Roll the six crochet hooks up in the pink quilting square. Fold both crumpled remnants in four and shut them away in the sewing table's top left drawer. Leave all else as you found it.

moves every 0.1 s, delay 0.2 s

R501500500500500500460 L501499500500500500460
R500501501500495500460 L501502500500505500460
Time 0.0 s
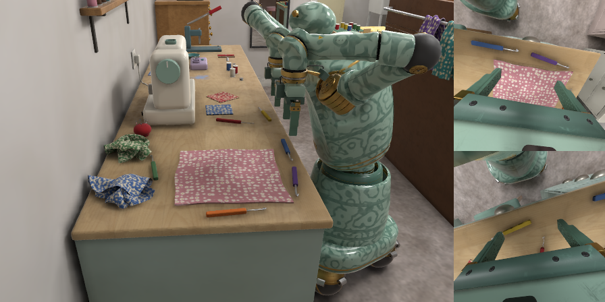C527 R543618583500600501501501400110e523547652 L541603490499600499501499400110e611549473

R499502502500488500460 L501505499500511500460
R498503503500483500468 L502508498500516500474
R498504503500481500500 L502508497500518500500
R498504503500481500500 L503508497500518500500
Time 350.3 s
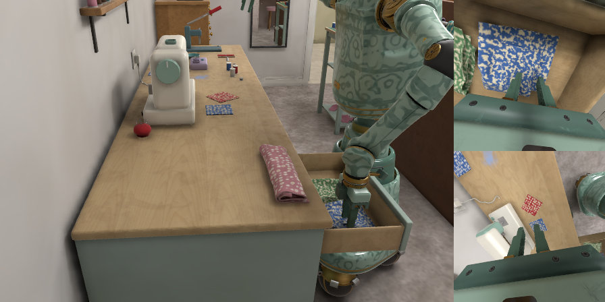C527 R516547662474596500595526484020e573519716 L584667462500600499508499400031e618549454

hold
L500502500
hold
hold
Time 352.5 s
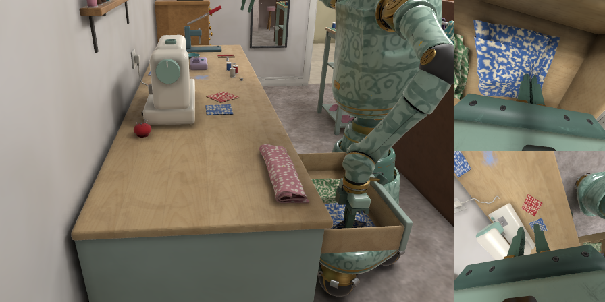C527 R516547662474596500595526484020e573519716 L584670462500600500508500400002e617552455

L500490499
L500494500
hold
hold
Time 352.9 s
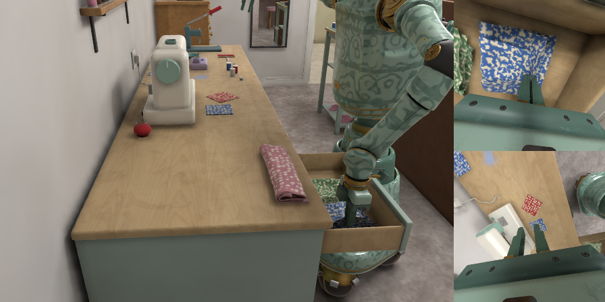C527 R516547662474596500595526484020e573519716 L584667461500600500508500400002e619549454

hold
L501499496
L502499493
L503500491
L503501491
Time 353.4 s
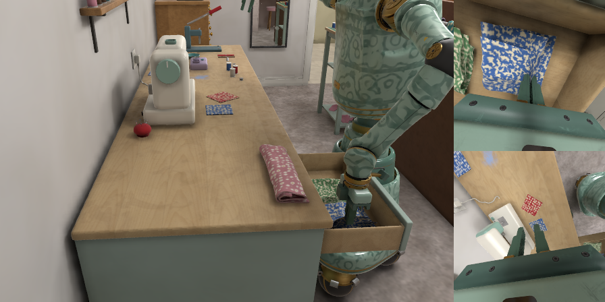C527 R516547662474596500595526484020e573519716 L584666461500600500508500400002e619549454

L502502492
L502503494
L502505495
L502505495
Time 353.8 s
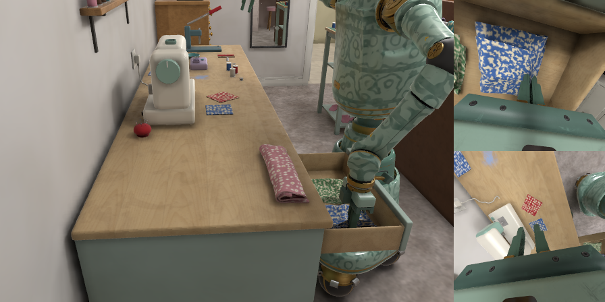C527 R516547662474596500595526484020e573519716 L585667457500600500508500400002e619548454

hold
hold
hold
hold
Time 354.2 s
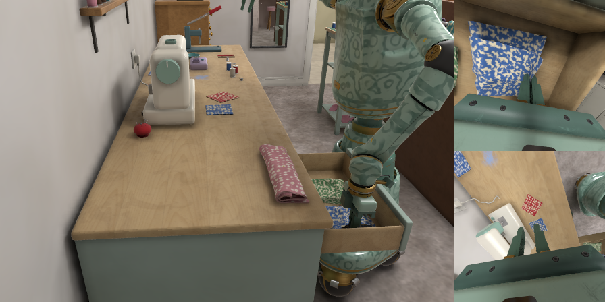C527 R516547662474597500595526484020e573519716 L586669455500600500508500400002e619549455

L500500500500500500514
hold
hold
hold
hold
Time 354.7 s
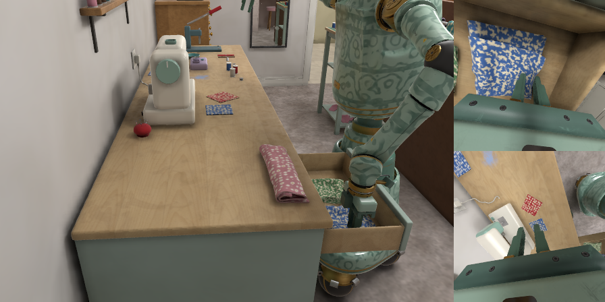C527 R516547662474596500595526484020e573519716 L586669455500600500508500400016e619549455

hold
L501500496
L501499493
L501496492
L501493492
L501487494
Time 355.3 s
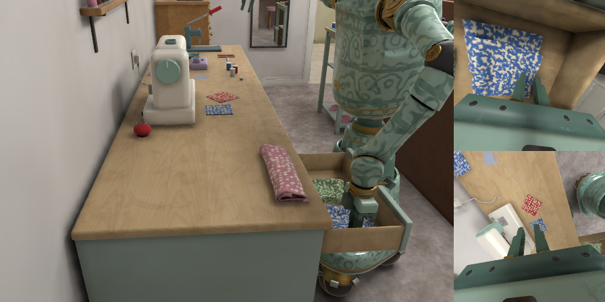C527 R516547662474596500595526484020e573519716 L586668453500600500508500400016e619549455

L500482499
L499479508
L499480518
L499482529
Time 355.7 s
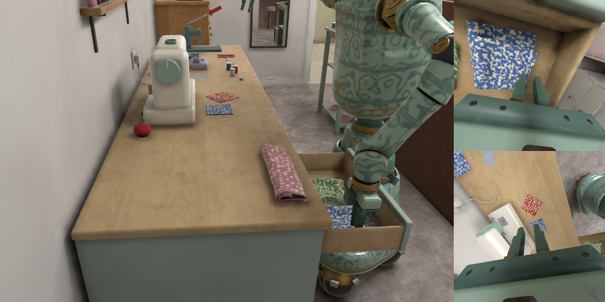C527 R516547662474597500595526484020e573519716 L586664451500600500508500400016e621546454

L499485537
L499486541
L499486541
L499486541
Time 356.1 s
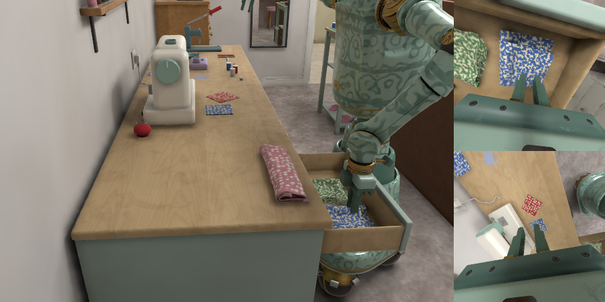C527 R516547662474597500595526484020e573519716 L586656465500600500508500400016e624541453

L499487539
L500492525
hold
L500500501
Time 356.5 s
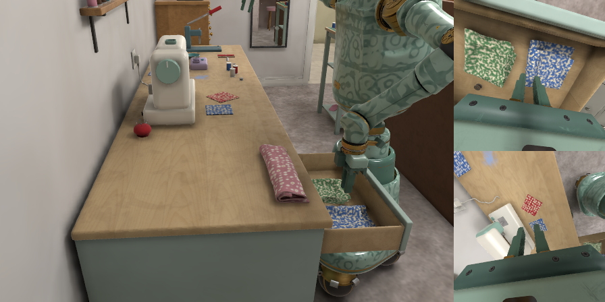C527 R516547662474597500595526484020e573519716 L585650481500600500508500400016e624541453

hold
L500500500500501500540
L500501500500507500500
L500503499500514500500
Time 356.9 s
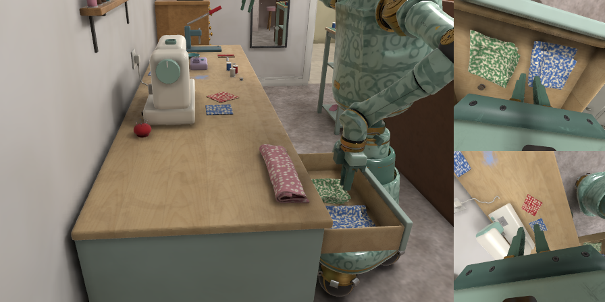C527 R516547662474596500595526484020e573519716 L585650482500600500508500400016e624542453

L500504499500518500500
L500504499500518500500
L500503499500518500500
L500503499500518501500
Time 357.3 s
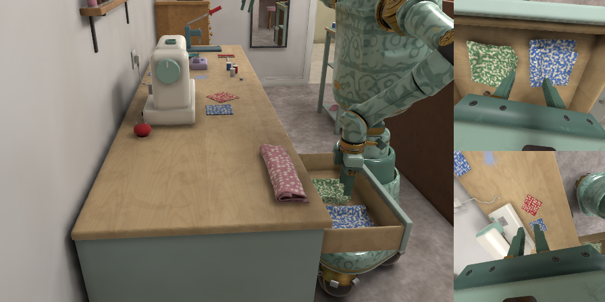C527 R516547662474596500595526484020e573519716 L585651481500600500488500401056e623542453

L499503499500518501500
L500503499500518500500
L500503499500518500500
L500503499500518500500
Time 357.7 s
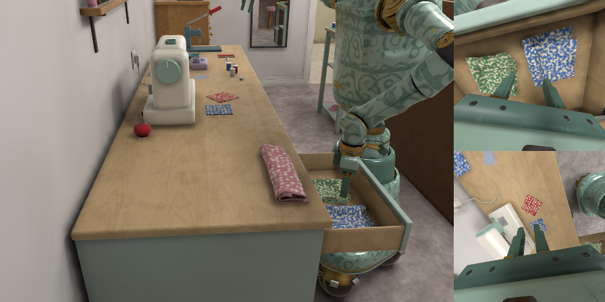C527 R516547662474596500595526484020e573519716 L585653481500600500463500407056e623543453

L499504499500518500500
L499504499500518501500
L500503499500518501500e496499500
L500503499500518500500
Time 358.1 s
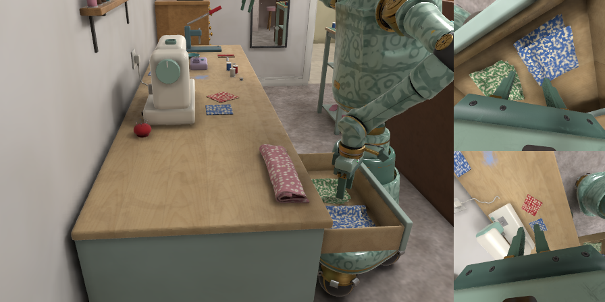C527 R516547662474596500595526484020e573519716 L584655481500600500440500420056e622544453

L499503499500518500500
L501504499500517500500
L500503499500518501500
L500503499500518500500
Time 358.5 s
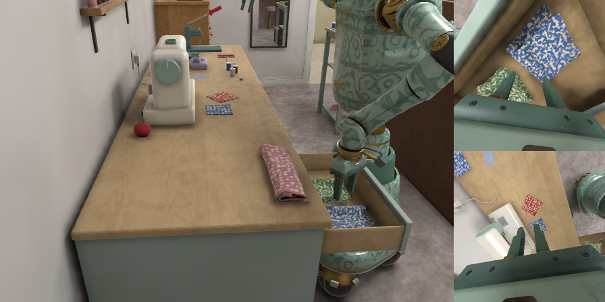C527 R516547662474596500595526484020e573519716 L584656480500600500423500436056e620545454

L500503499500518500500
L499503499500518500500
L499503499500518501500
L500504499500517501500
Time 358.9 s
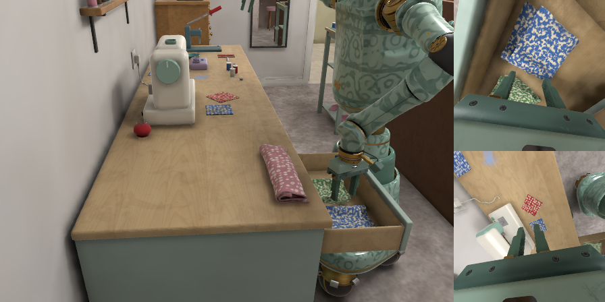C527 R516547662474597500595526484020e573519716 L584658480500600500408500462056e620546454

L501504499500517500500
L500504499500516500500
L499507499500511500500
L500511500
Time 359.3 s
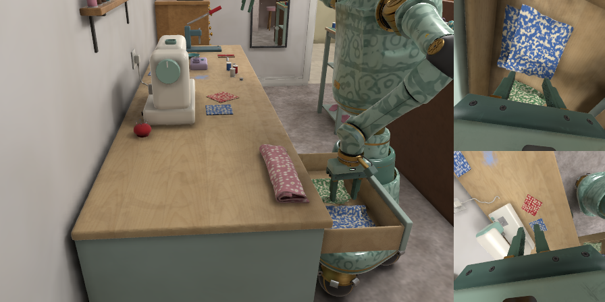C527 R516547662474596500595526484020e573519716 L584659479500600500402500483056e619546454

L501513500
L500513500
L500513500
L501513500
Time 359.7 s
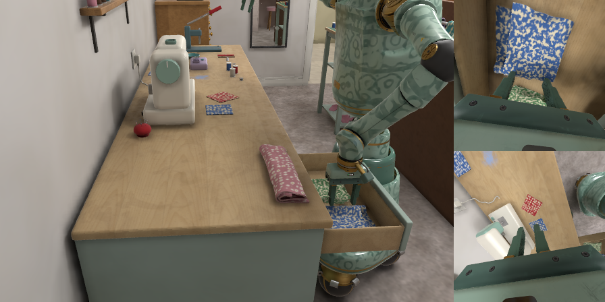C527 R516547662474597500595526484020e573519716 L584663479501600500400501492056e617549455

L501513500
L500512500
L500508500
hold
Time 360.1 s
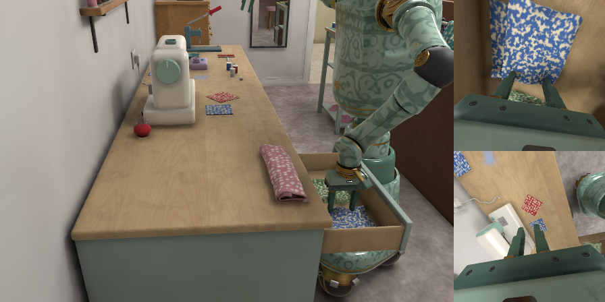C527 R516547662474596500595526484020e573519716 L584669479501600500400501492056e614553456

hold
hold
L501501500500500500510
hold
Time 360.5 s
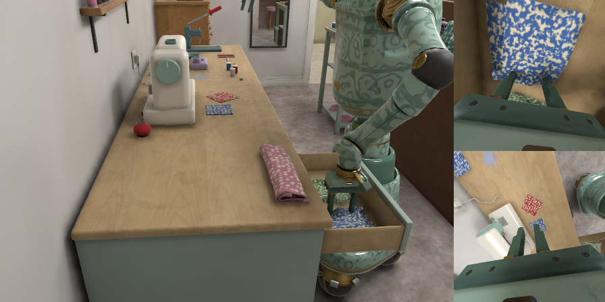C527 R516547662474596500595526484020e573519716 L584671479500600500400500492056e614554456

hold
hold
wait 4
L500492500
L500483500
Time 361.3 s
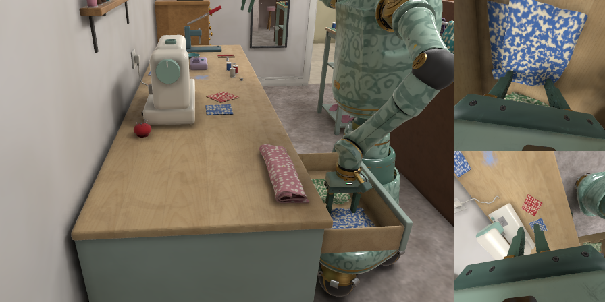C527 R516547662474596500595526484020e573519716 L584671479500600500400500492066e614554456

L500477500
L501474500
L501468501
L502462503
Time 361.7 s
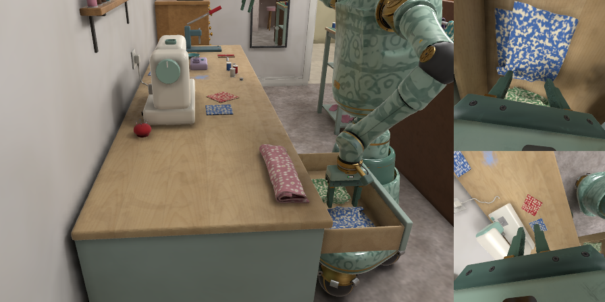C527 R516547662474597500595526484020e573519716 L584665479500600500400500492066e616550455

L503459503
L503462503
L502475502
hold
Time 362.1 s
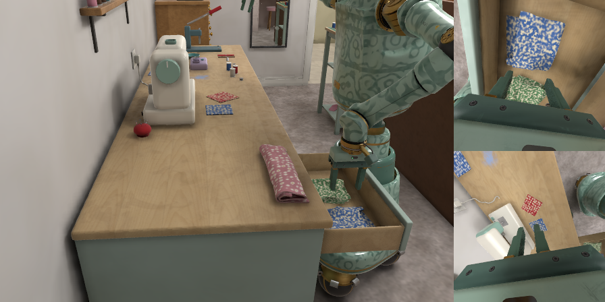C527 R516547662474596500595526484020e573519716 L585648480500600500400500492066e624541453

hold
hold
hold
L514494498499500508460
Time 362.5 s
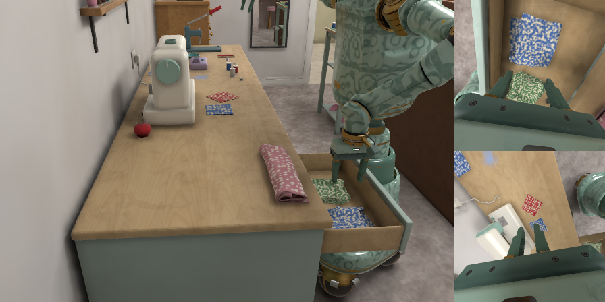C527 R516547662474597500595526484020e573519716 L585644481500600500400500492066e627538453

L527488497498499515460
L534484498499499519464e544469506
L533483499499500519500e546472510
L531484498499500519500e553479516
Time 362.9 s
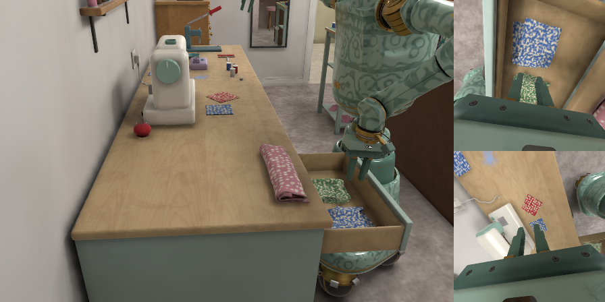C527 R516547662474597500595526484020e573519716 L592641480487599498401487492013e633532453

L530487498499500518500
L523493499499500514500
L515498499499501510500
L510502498499501507500
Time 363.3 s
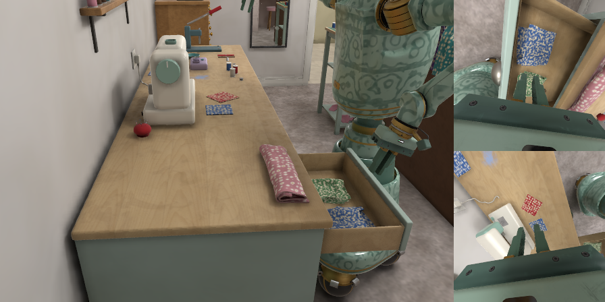C527 R516547662474597500595526484020e573519716 L605635479462592496408462492012e655523459

L510504497499500506500e521505512
L511504496499499506500e500499500
L513504496498499506500e474493485
L513505498499500507500e450495474
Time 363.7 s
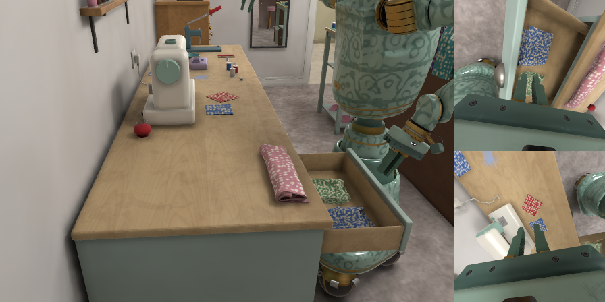C527 R516547662474597500595526484020e573519716 L610636478453588495412452493012e668525466

L512505501501500510500e442506473
L512506502502500511500e445518478
L515507500500499511500e449531484
L519511497499499514500
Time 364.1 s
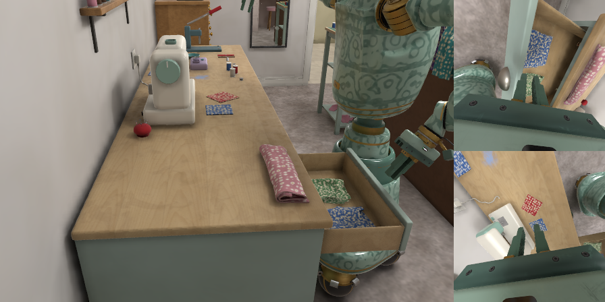C527 R515547662474597500595526484020e573519716 L615638477443582495418442494012e652524458

L520515496498499517500
L514523497498500518500e470576509
L507529498498499518500e492571518
L501535499498499519500e509564523
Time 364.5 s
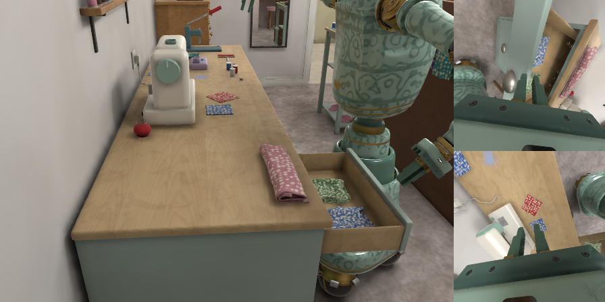C527 R516547662474597500595526484020e573519716 L622643477427568495432427495012e631543453

L497535498498498518500e517554526
L493530496498498514500
L488522496498498509500
L484513496498499504500
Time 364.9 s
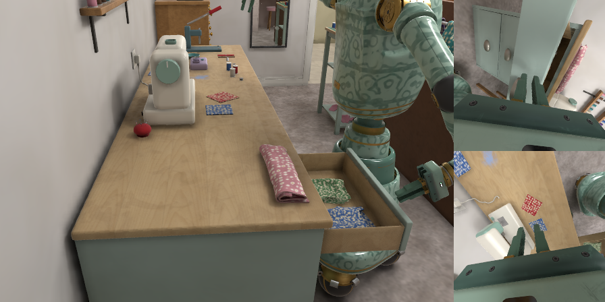C527 R516547662474596500595526484020e573519716 L622657477412546495454411496012e632570462

L484506497499499501500
L490502498
hold
hold
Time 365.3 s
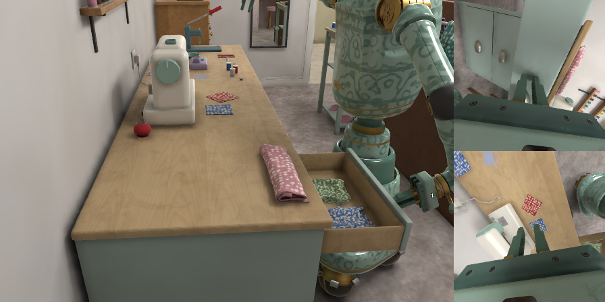C527 R516547662474597500595526484020e573519716 L616661476409541493460409497012e633577467

hold
hold
L499500499
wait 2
L494500498
L489500498
L484500498
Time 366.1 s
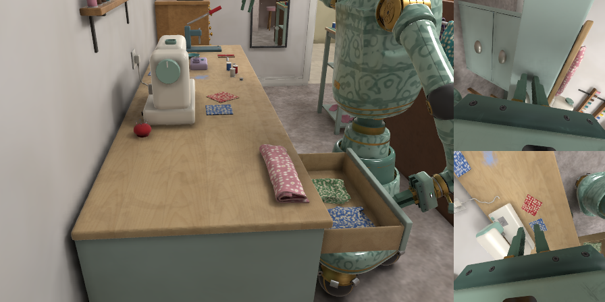C527 R516547662474596500595526484020e573519716 L616661475409541493459409497012e633577466

L481500497
L476500497
L472500497
L470500497
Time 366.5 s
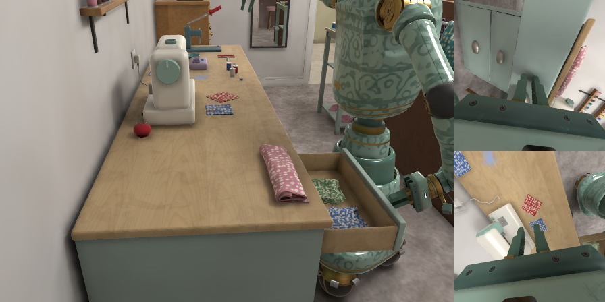C527 R516547662474596500595526484020e573519716 L611661475409541493459409497012e630575465

L470500497
L470500497
L470500497
L470500497500500500500
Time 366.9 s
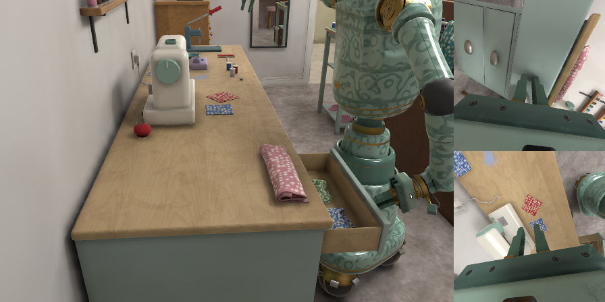C527 R516547662474596500595526484020e573519716 L600661474409541493459409497012e626573463

L471500498
L471500498
L471500498
L471500498
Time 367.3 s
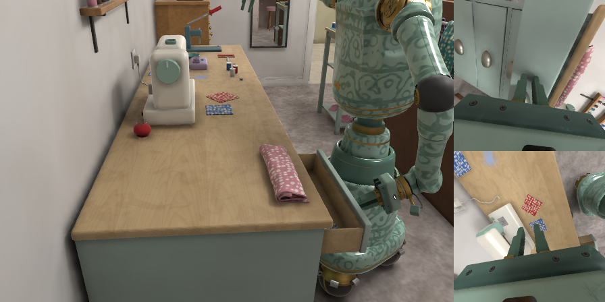C527 R516547662474596500595526484020e573519716 L588662473409541493459409497012e621570462

L471500498
L471500498
L471500498
L471500498
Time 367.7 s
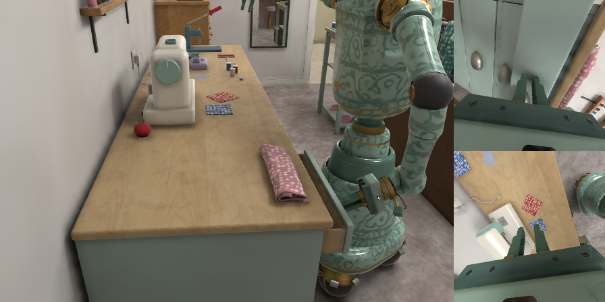C527 R516547662474596500595526484020e573519716 L576662472409541493459409497012e617569462

L473500498
L479500498
L485500499
L489499499e492499501
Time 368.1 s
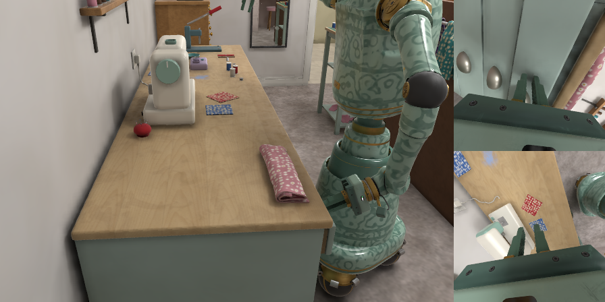C527 R516547662474596500595526484020e573519716 L564662471409541492459409497012e614568462

L489499499
L489500499
L489500499
hold
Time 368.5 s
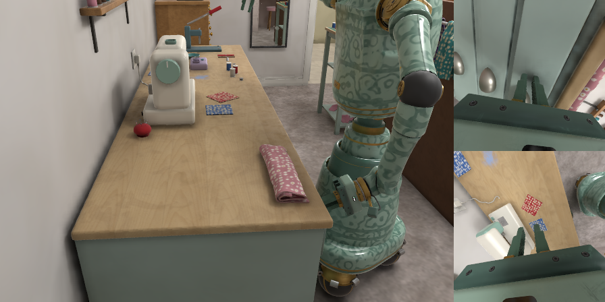C527 R516547662474596500595526484020e573519716 L559662471409541492459409496012e611568462

L496499500
hold
hold
L495500500
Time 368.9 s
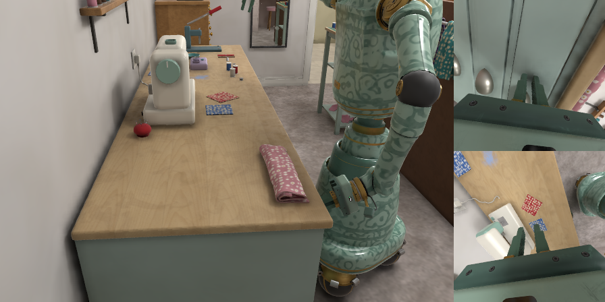C527 R516547662474596500595526484020e573519716 L557662470409541492459409496012e610568463

L494500499
L493500499
L492500499
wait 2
L501498501
L511496503
L521495505
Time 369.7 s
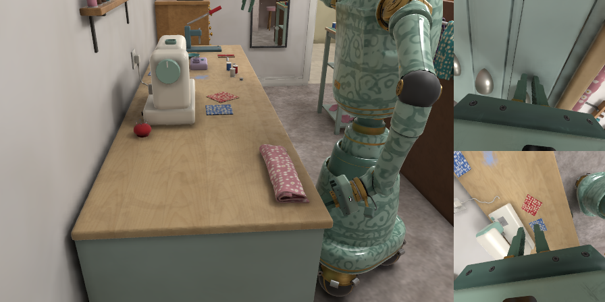C527 R516546662474596500595526484020e573519716 L557662470409541492459409497012e610568463

L527494505
L526494505
L523495505
L514497503
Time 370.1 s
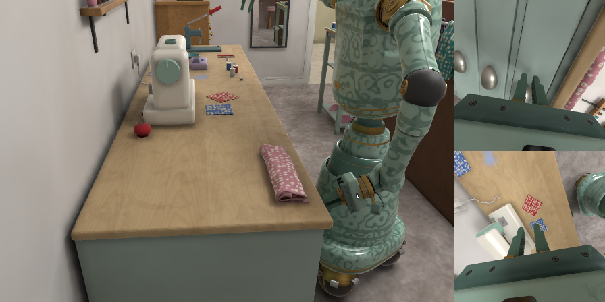C527 R516547662474596500595526483020e573519716 L563660472409541492459409497012e613567461

L506499501
hold
hold
hold
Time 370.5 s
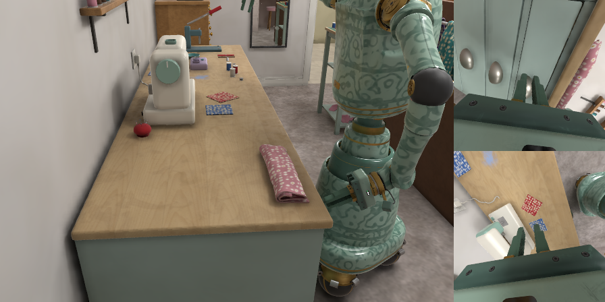C527 R516547662474596500595526484020e573519716 L570659473409541492459409497012e616566461

hold
L501500501
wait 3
R500500500500500500540 L505491510500501498540
R500500500500500500540 L510483519500501496540
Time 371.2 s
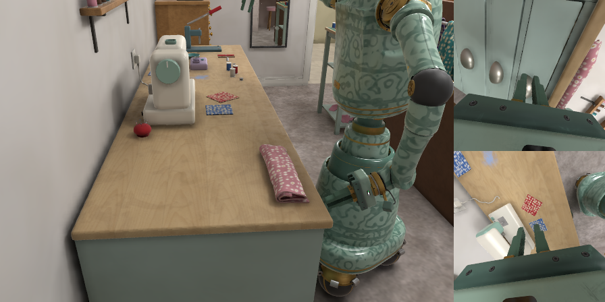C527 R516547662474596500595526484020e573519716 L570659474409541492459409497012e616566461

R501499500500500500540 L513479523500500496540
R501499500500500500540 L513480523500500496540
R501499500500500500540 L513480523501500496540
R500500500500500500518 L512480523501500496526
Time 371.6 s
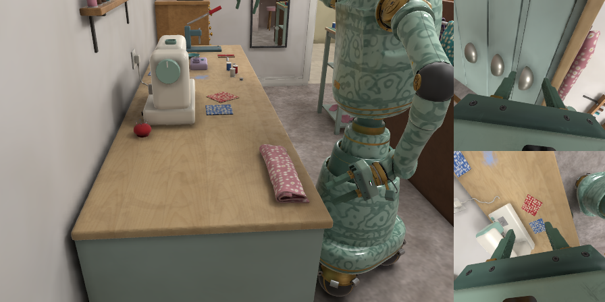C527 R516547662474597500595526484062e573519716 L574654480411545493455411497054e618562458

L512480523500500496500
L512481522500501496500
L508488514
L503495505
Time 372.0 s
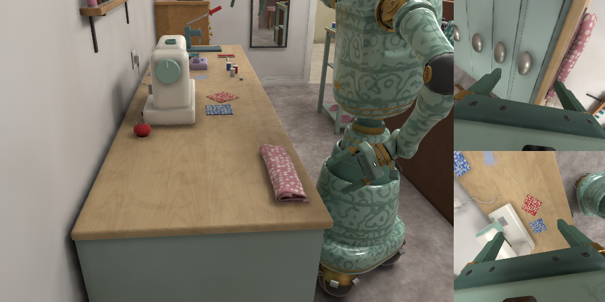C527 R516547662474597500595526484110e573519716 L578646488414550492450414496110e622556456

L500499501501500500500
L500500500
L500500500500500500500
hold
